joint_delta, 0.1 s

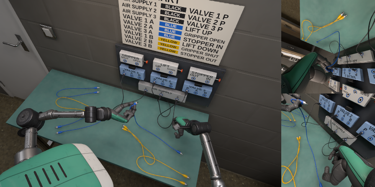R joints 113 74 -90 101 109 -67 5, 522 -268 156, -21 21 -95, 89 46 -10, 13, tips 17 27 106, 17 66 108, 7 44 74, -10 40 66, -21 39 60. L joints 97 44 -69 124 63 -53 -101, 533 -35 269, 89 -45 3, 25 54 81, 4, tips 15 -35 124, 24 -56 126, 6 -52 125, -10 -43 56, -22 -42 51. Torso joints 180. Base. Camera 39 -258 1104, 56 20 -80, 33 -94 -1

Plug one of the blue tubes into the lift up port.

R475595494566480559549499t500501500i500500500m500499499r500500499l500500500 L500500500500499499501496t501487496i498509497m500505498r500500500l500500500 B500500500
